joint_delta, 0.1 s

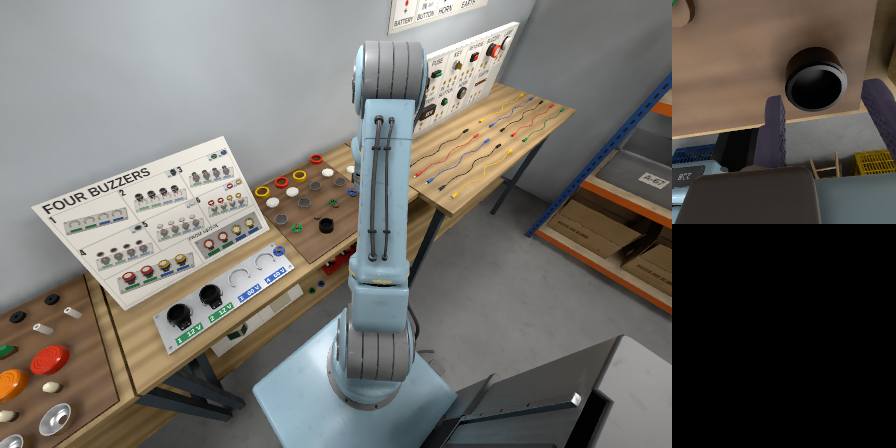R joints 43 37 0 112 -9 37 -53, 407 -324 851, 0 0 -100, 1 -100 0, 55. Torso joints 484. Base. Camera -1 135 1467, 49 -41 -77, -65 -76 0

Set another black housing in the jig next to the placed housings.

R500519501503507473507500 B500500500
